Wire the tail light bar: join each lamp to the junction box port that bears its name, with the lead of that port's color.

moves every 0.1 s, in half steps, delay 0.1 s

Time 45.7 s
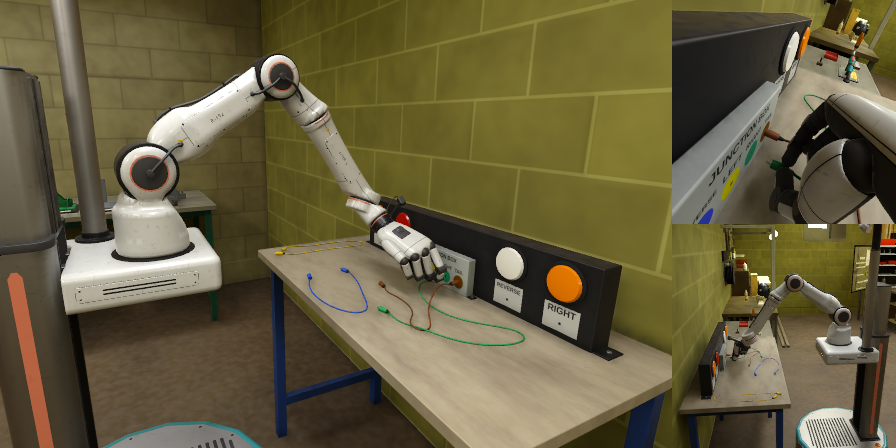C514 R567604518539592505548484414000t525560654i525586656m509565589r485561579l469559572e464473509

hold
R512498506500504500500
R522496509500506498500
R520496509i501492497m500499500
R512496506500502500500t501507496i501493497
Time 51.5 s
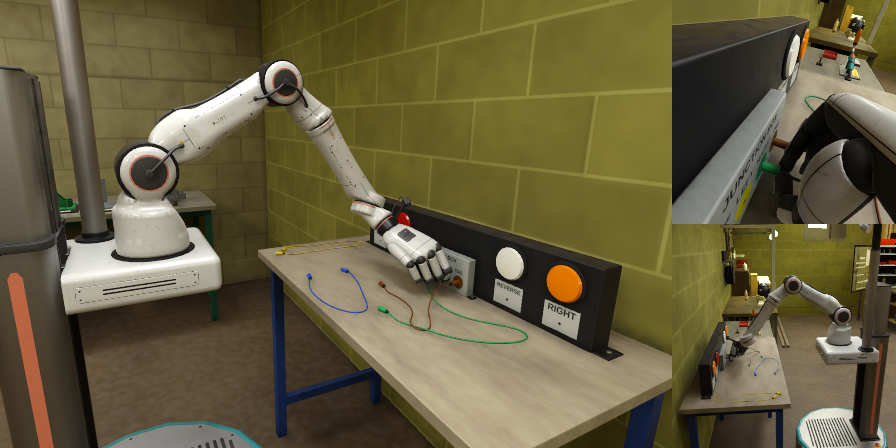C514 R573605518545589507544484412000t525555654i527577656m509561600r486557589l470556581e466476509

Rt502514493i502487493r500501496l501501497
R502498502t502516492i503485492m500500496r500501496l500501497
R504496504t503518491i503484491m500500496r500501496l500501497
R506496506t502518490i502483490m500500496r499501496l500501497
R508494508m500501496r499501496l500501497
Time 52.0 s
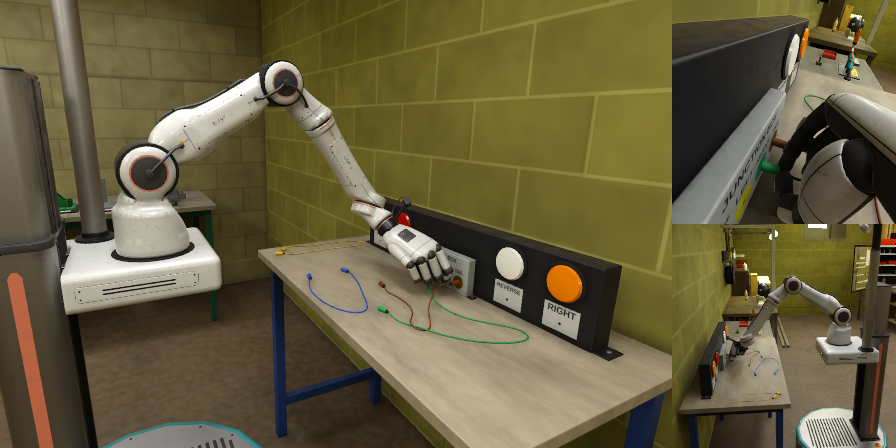C514 R573605518545589507544484412000t524556654i526577656m509561593r486558583l470558575e466477509

R508494508
R508494510m500502498r500502498
R510494512
R512494512
R512492512
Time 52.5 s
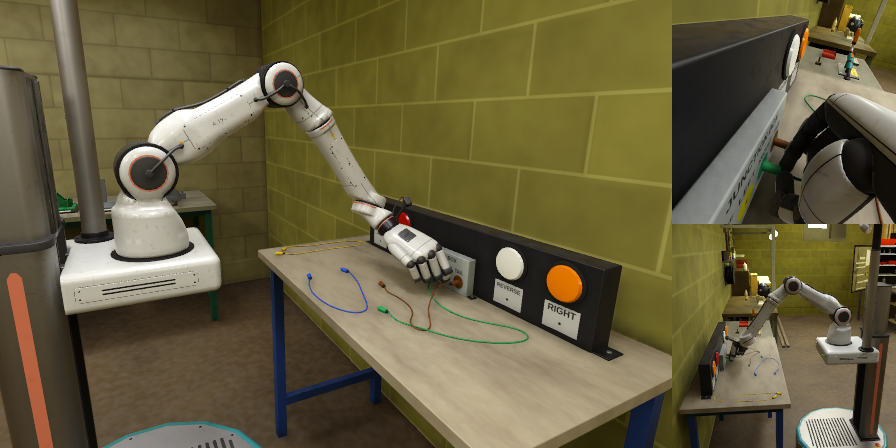C514 R573605519545589507544485411000t523556654i526577656m509563589r486560580l469559573e466477509

hold
hold
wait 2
R504496506
R498498498t504517491m500501500r499501499
R496498498t503512494i502489494m500500503r500500502l501499502
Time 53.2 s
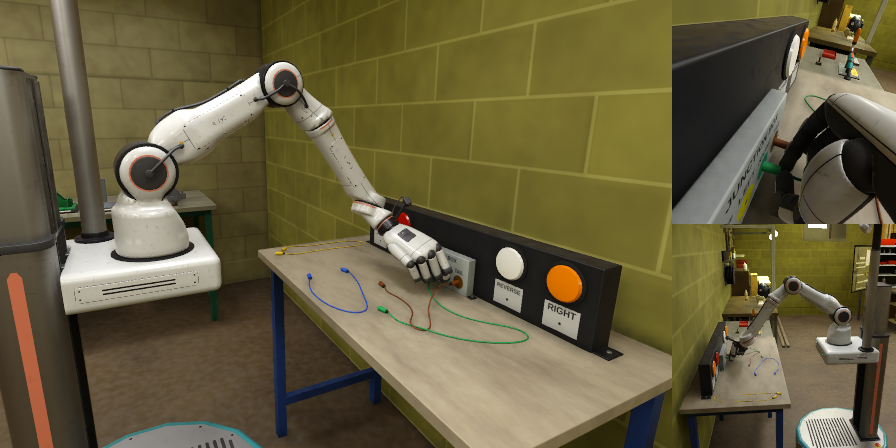C514 R573605519546589507544485412000t524556654i526577656m509563589r486560580l469559573e466477509

Rt501502497i500499498m500499506r500499505l502496504
Rt501494500i499506501m500498513r500497512l501497510
Rt501493500i499507501
Rt500493501i499507501l500500506
Rt500497501i500503501m499500503r500500503
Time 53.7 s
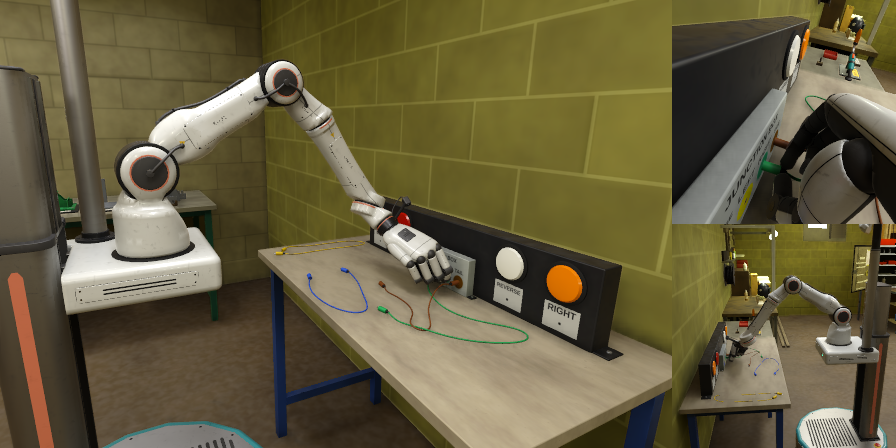C514 R573605519546589507544484412001t525550654i525584657m509561602r486557592l470556583e466476509

Ri500499500m499500503r500500502l500500502
R498496496t500498500i500501500
R490488492t500496500i499504500
R478476487t500496500
R461466479i499503500
R455460475
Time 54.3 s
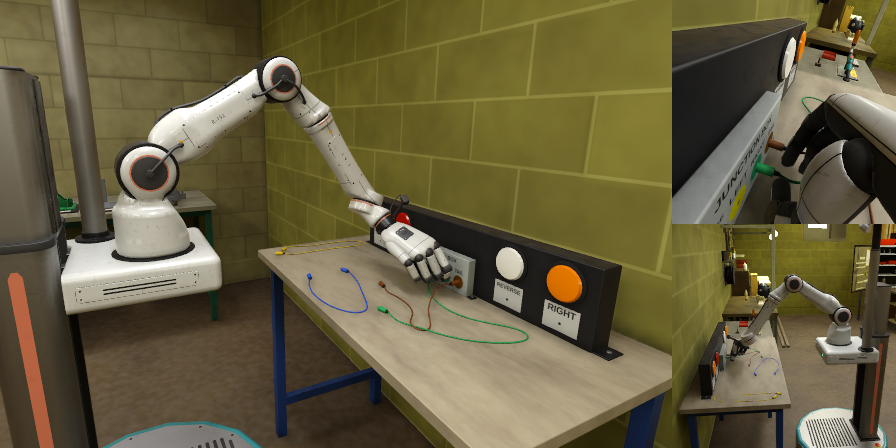C514 R569601517546589507544484412008t524545655i525588657m509561605r486557594l469556585e463471507

R459466477
R472478485
R484490492
hold
hold
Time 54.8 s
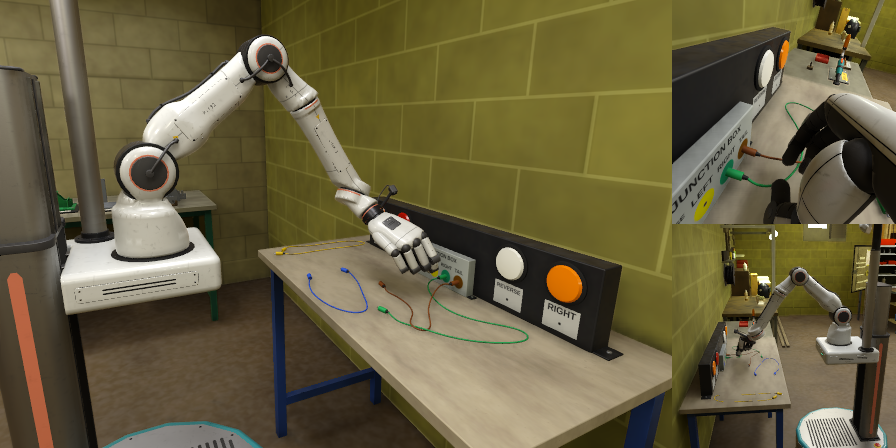C514 R562595513546589507544484412009t524545655i525589657m509561605r486557594l469556585e458464505

R500498498
hold
hold
R498498494500494504500
R496498488500488508500
R493496480498480512500
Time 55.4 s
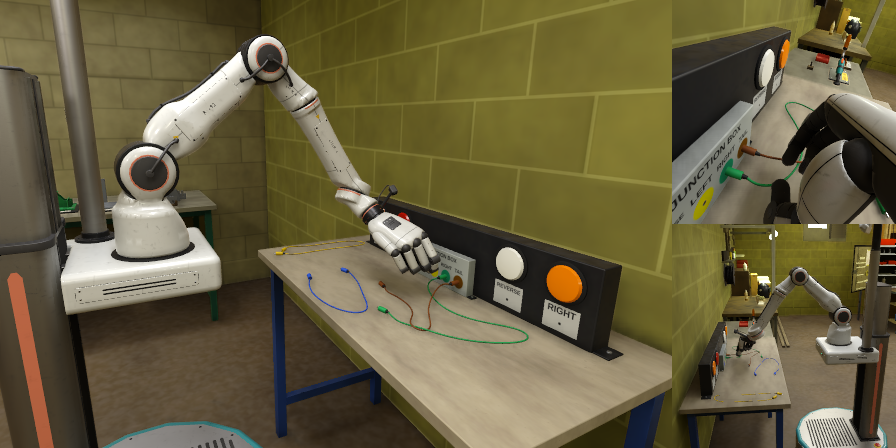C514 R561595512543590508547485413009t524545655i525589657m509561605r486557594l469556585e458463503

R489496478498474516500
R487496476501470518500
R485496474500468516500
R485496474500468516500
R485496474500468516500
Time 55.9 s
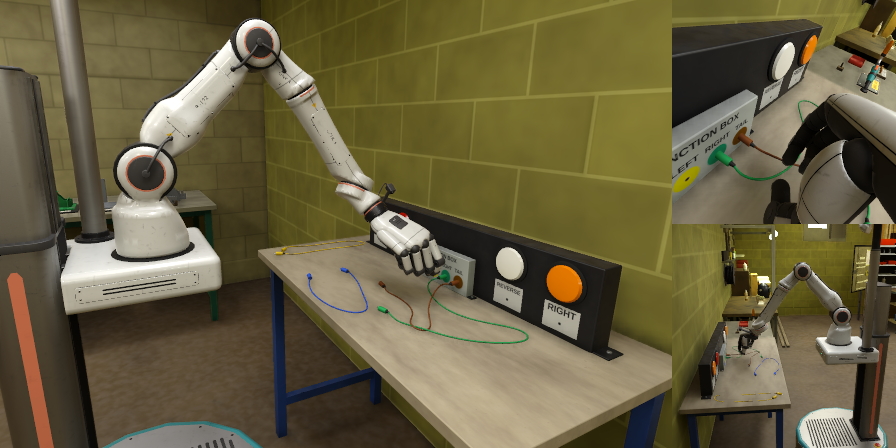C514 R558595507527595517570493429009t524545655i525589657m509561605r486557594l469556585e454456492

R485496474500468514500
R483498472502466514500
R483498472502466512500
R485496472502466510500
R485496474502466510500
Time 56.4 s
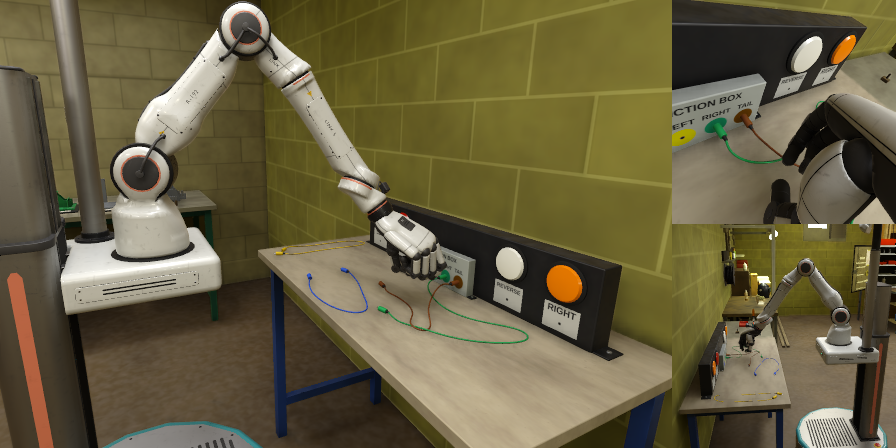C514 R553595500508597523589504454009t524545655i525589657m509561605r486557594l469556585e452452482

R485496474502464508500
R485496476504464506500
R485496476504464506500
R485496474504464504500
R485498474504466504500
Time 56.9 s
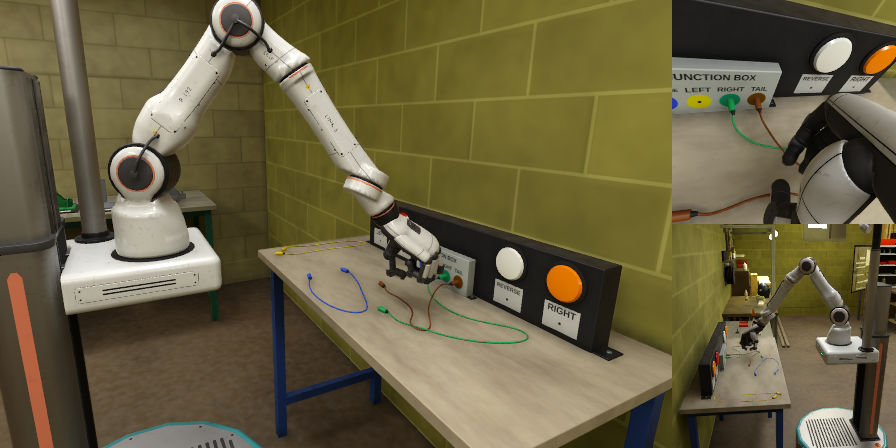C514 R548595494493597525599510487009t524545655i525589657m509561605r486557594l469556585e453452474

R485498476504466502500
R485496478504464500500
R485496478504464500500
R485496478506466500500
R485498478506466498500
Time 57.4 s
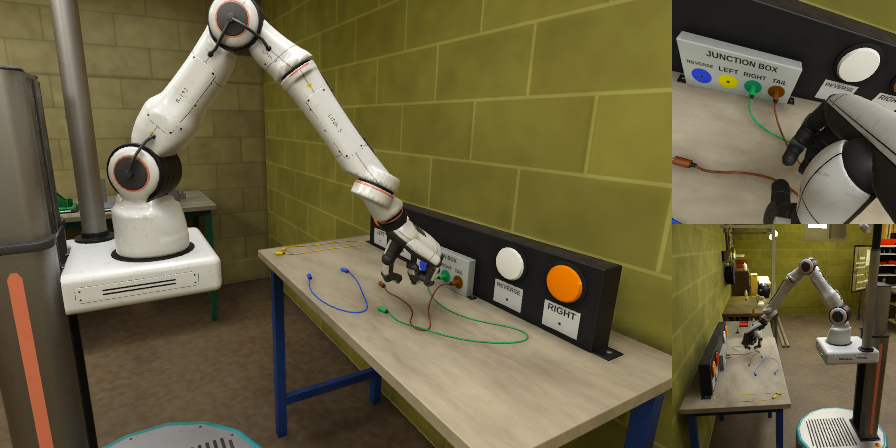C514 R544594489485596524598511518009t524545655i525589657m509561605r486557594l469556585e454453468

R487498478506466498500
R487498480504466498500
R487498480504466496500
R485498480506464494500
R485500480506464494500
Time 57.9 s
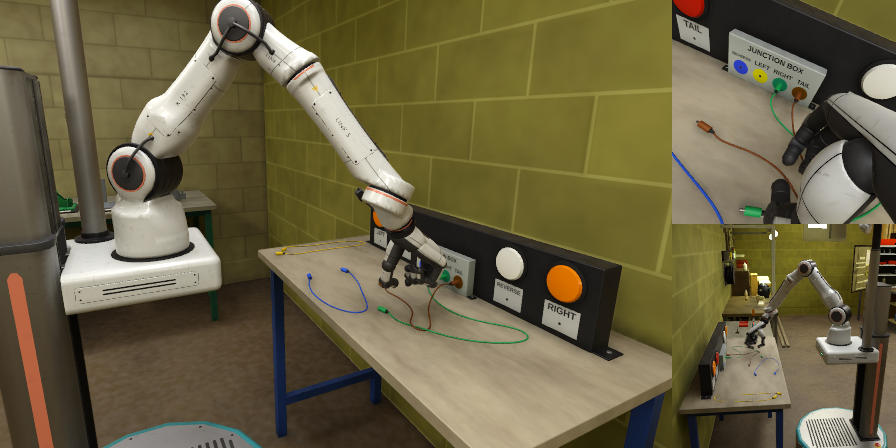C514 R541594483480596521587507549009t524545655i525589657m509561605r486557594l469556585e458456462

R487504480506468496500
R488508484506472496500
R490512488504478498500
R492512492502486498500
R496506496502494498500
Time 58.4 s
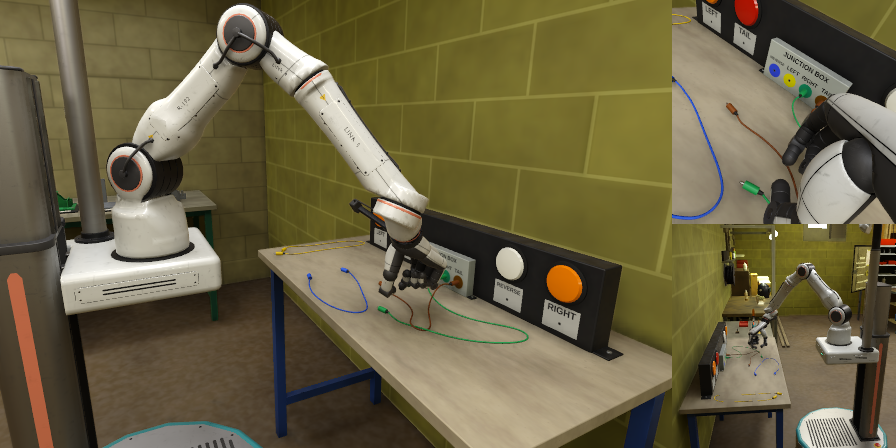C514 R537596478479596519568501573009t524545655i525589657m509561605r486557594l469556585e463462456

R498500498
hold
hold
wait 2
R498498502
hold
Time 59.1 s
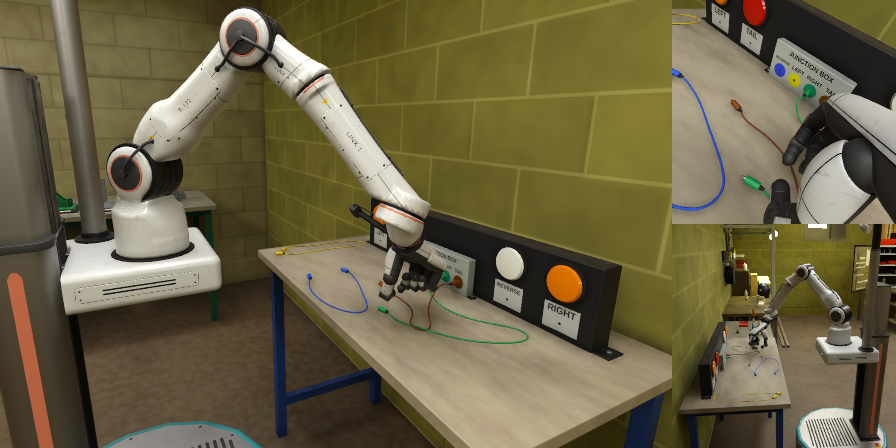C514 R537597478479596520567500574009t524545655i525589657m509561605r486557594l469556585e463462456

hold
hold
R490510506500504500500
R482522511500510500500
R476536515500514500500
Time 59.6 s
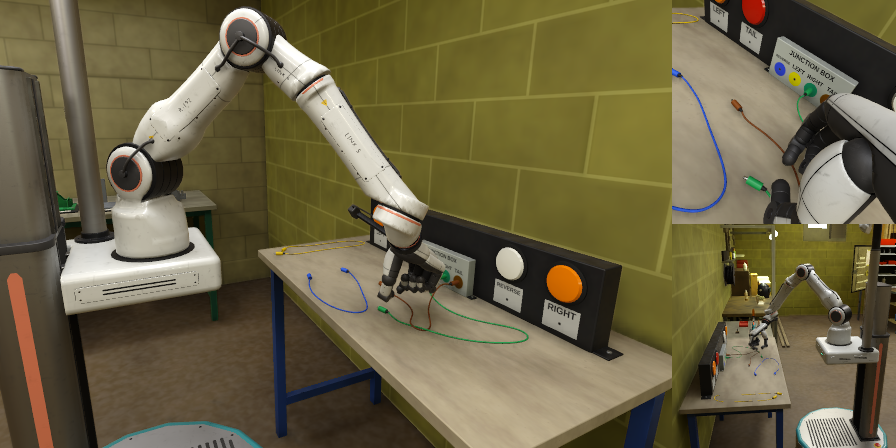C514 R536599479479596520570500572009t524545655i525589657m509561605r486557594l469556585e463462456

R476544513500514500500
R482542509500510500500
R488534504
R494524502
R496518502
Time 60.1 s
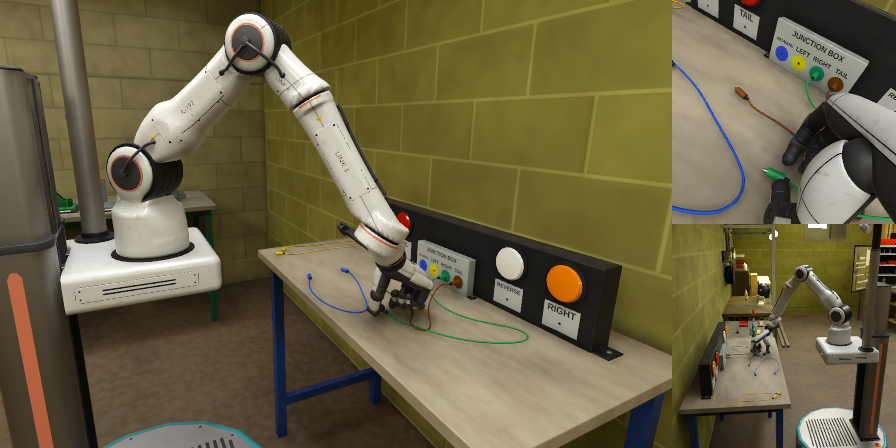C514 R532610481481596522575500566009t524545655i525589657m509561605r486557594l469556585e466465456

R498510500
R498504500498502500500
Rt500506500i501495500
R498502500500500500500
hold
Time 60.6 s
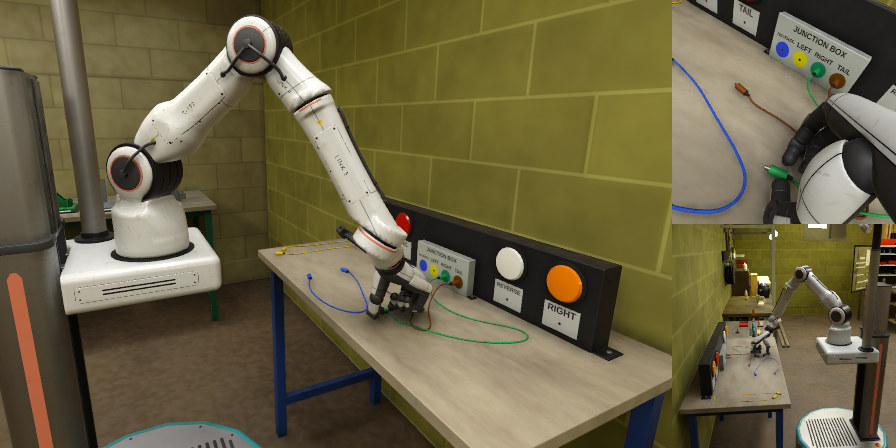C514 R532611481481596522575500566003t525549654i526585656m509561605r486557594l469556585e466466456

Ri500496501
Rt499501501i500496501
Rt499502501i500496501
Rt499503500i500495500
Rt499499500i500498500
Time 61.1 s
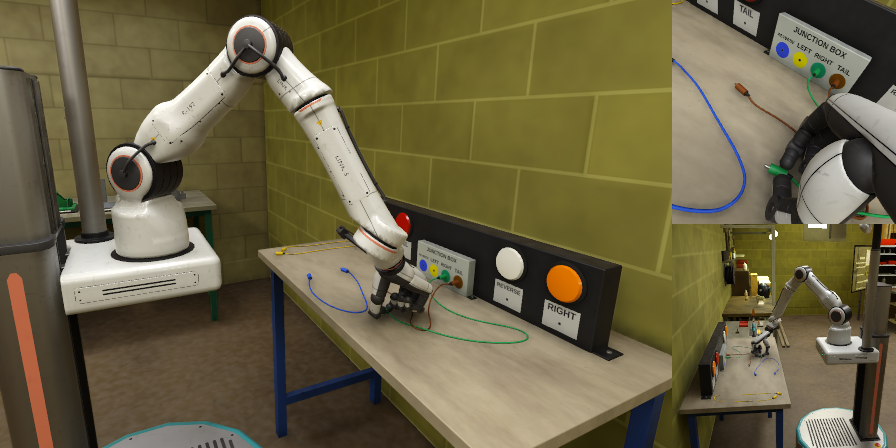C514 R532610481481596522575500566000t525551655i526581657m509561605r486557594l469556585e466466456

Rt500505498i501494497m500501498r500500499l501500498
Rt501511494i502488493m500500496r500500496l501500496
Rt502517491i503484490m500500495
Rt502516492i503485491m500500495r500500496l501501496
Rt502517493i503485492m500500495r500500496l501501496
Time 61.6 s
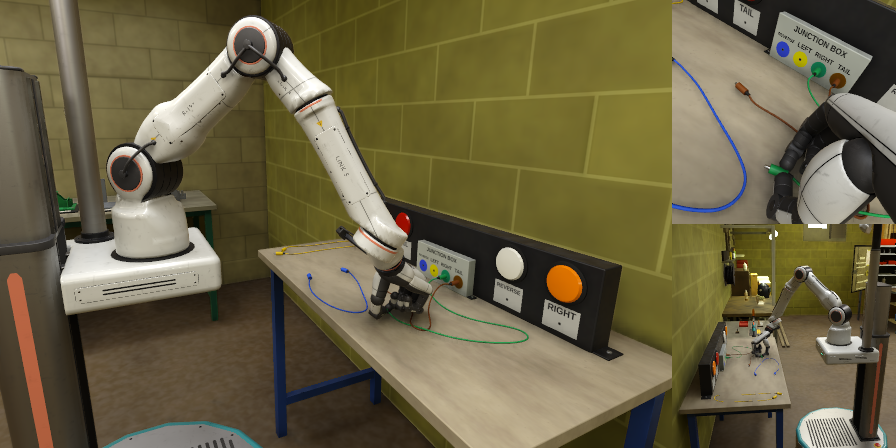C514 R532611481481596522575500566000t525553653i526578655m509562600r486557589l470556581e466466456

Rm500500496r500501496
Rm500500496r500501496l500501497
Rt502516492m500500496r500501496l500501497
Rm500500496r500501496l500501497
R498490500m500501496r500501496l500501497
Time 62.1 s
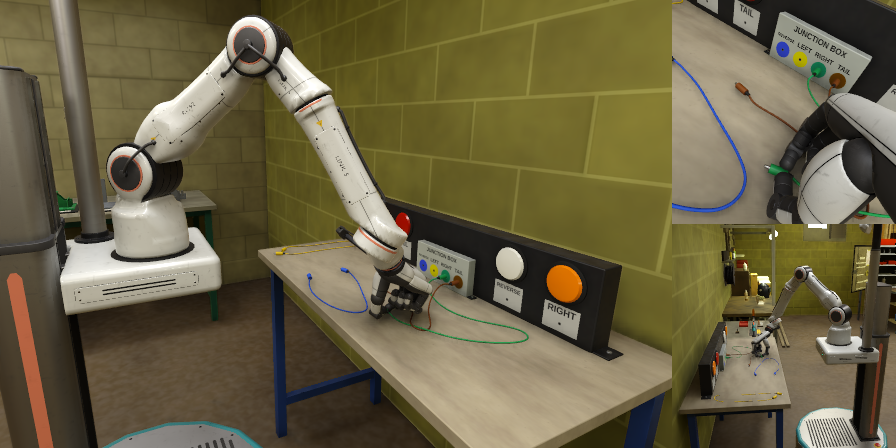C514 R532611481481596522575500566000t525554653i526578655m509562594r486558584l470558576e466466456

R500472500
R506452496500506498500t502514493i503486493m500501497r499502498l500501498
R516438492498516498500t502510495i502490495m500501497r499502498l500501498
R528442485498526498500t501507497i501493497m500502498
R535460479498532500500t501509496i500491496r500502499
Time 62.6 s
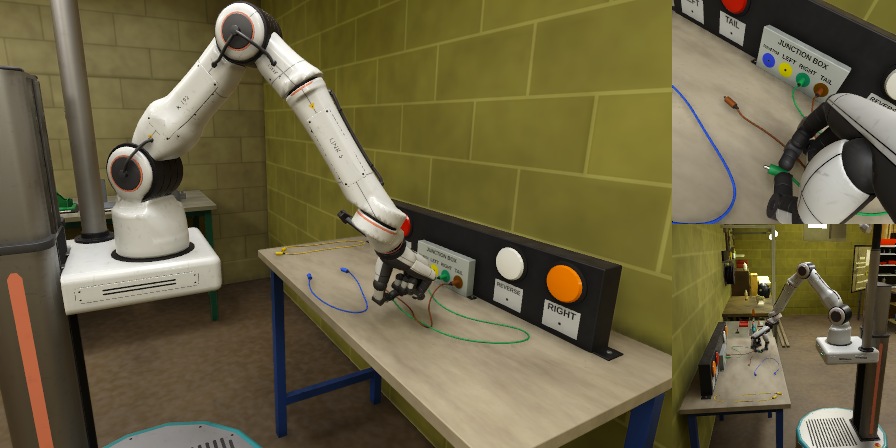C514 R535600480484596522581500559000t525553654i527578656m509563588r486560580l469560572e461460457

R539478475498534500500t502511495i502489494
R543484475498536498500t502513494i503487493m500500501
R543488475496536498500t502515492i503486491
R543490475496536498500t502516491i502484490r499500500l500500501
R543490475498536498500
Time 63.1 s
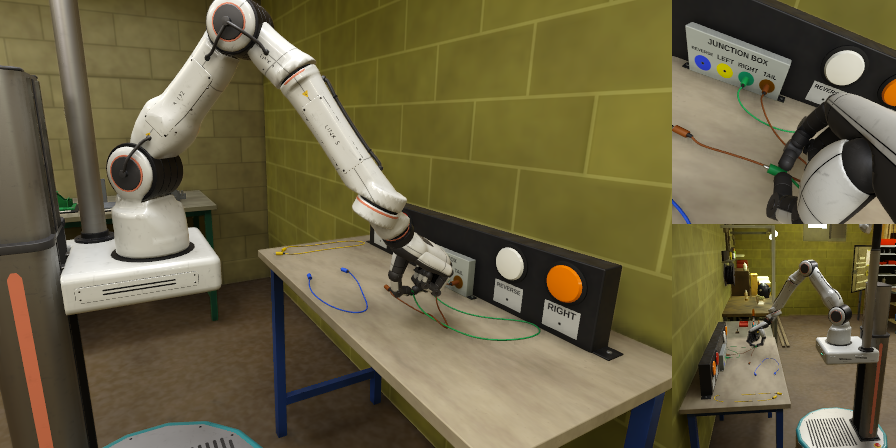C514 R548595472493597525597500526000t525553654i526578656m509564589r486562579l469560572e457456459

R543490473498536496500
R545492473498536496500l501500500
R545494475498536498500
R545494473498538500500
R545494473498538498500
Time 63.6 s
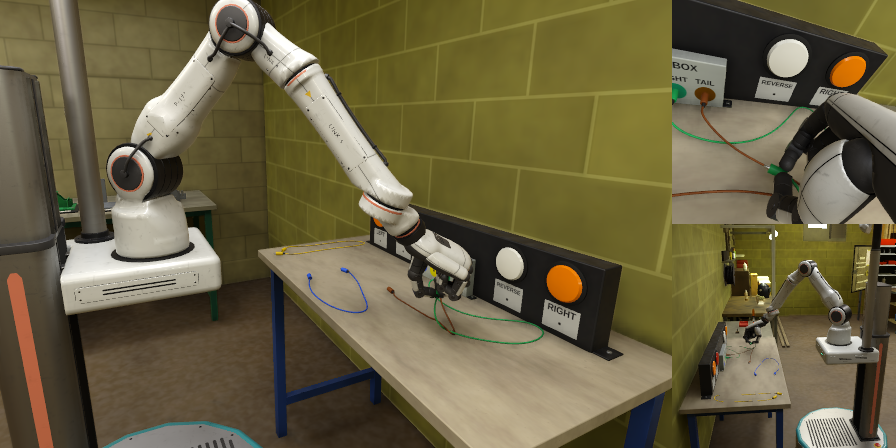C514 R561593465502597526600500492000t525553654i526578656m509564589r485562579l468560572e458457460

R545496473500536498500
R545498475500536498500
R549496472500538498500
R547496475500536498500
R549496472502536498500
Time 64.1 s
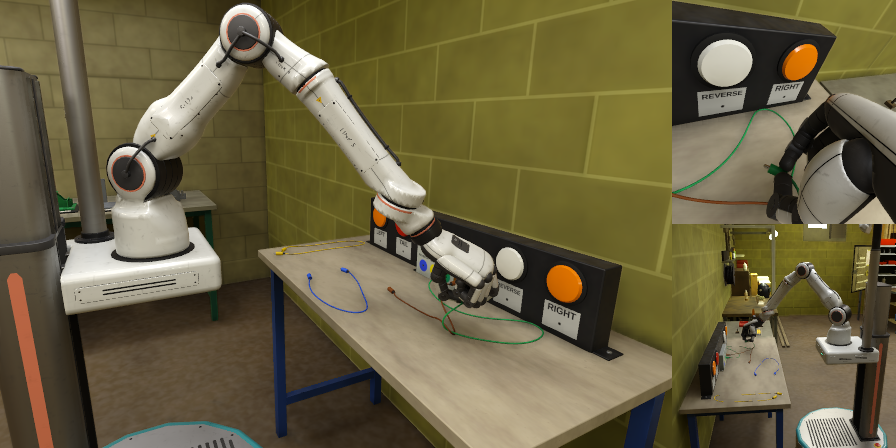C514 R574594457512596525591500458000t525553654i526578656m509564589r485562579l468560572e462460462

R549498472502536498500
R551500472502536498500
R549500474504536498500
R551500472504536496500
R549502472504536496500
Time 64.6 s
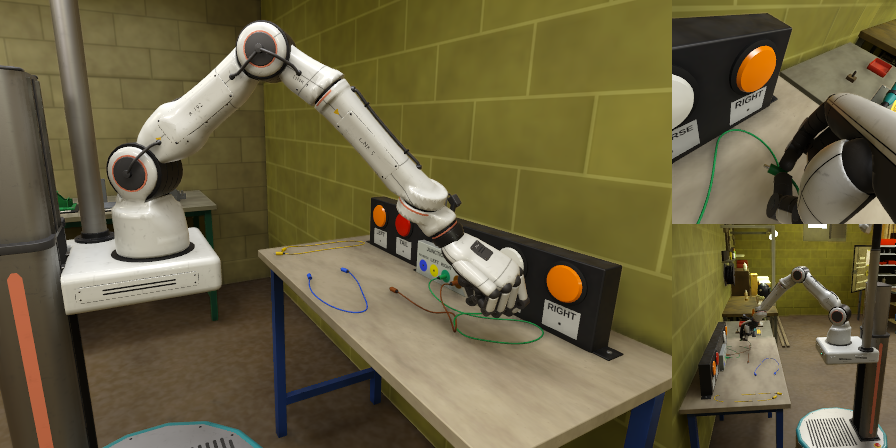C514 R586595451520595524574501433000t525553654i526578656m509564589r485562579l468560572e468466464

R547504475506536496500
R549508476506536496500
R553518482506534496500
R558532494504528496500
R552536502502520496500
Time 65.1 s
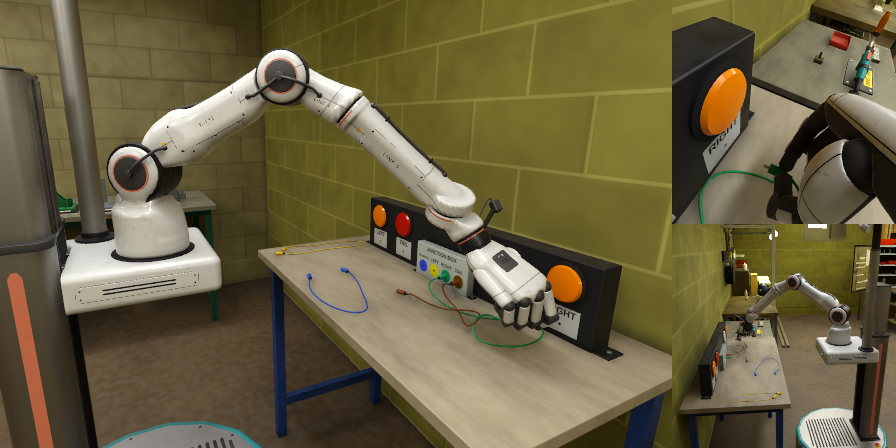C514 R602600445530593522547505412000t525553654i526578656m509564589r485562579l468560572e478481466

R538532509500510496500
R520518509500504498500
hold
Rt502513494i502488493r500500499
Rt501508496i501492496m500500499r500501498l500500499
